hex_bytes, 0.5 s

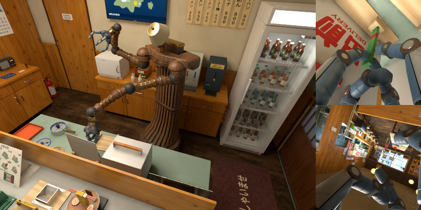R -584 526 1665, -66 43 -61, 51 -34 -79, 0, tips 0 34 122, 74 0 179, 0 32 179, -75 0 179. L -512 1119 947, -9 96 -25, 34 26 90, 0, tips 0 32 179, 12 0 180, 0 26 113, -12 0 180. Base. Camera 1319, 2 60 80, 100 -3 0

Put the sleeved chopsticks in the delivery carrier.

800801804800800800FFF8008008008008008008008008008008008007FE7D0765800800800FFF8008008007868057B28008008008817FE7B2800800800
